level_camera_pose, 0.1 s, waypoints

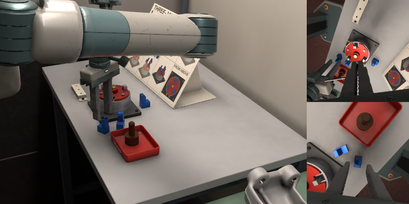R -152 664 1144, 0 100 0, -57 0 -82, 42. L -148 500 1366, 7 93 -37, 49 29 82, 4. Base. Camera 735, 1 48 88, 100 -1 0
R462666536500600500443500418042 L463625591507593463549529582004 B500500500

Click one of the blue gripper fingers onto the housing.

R462666536500600502444501417042 L459626600505596472487528595000
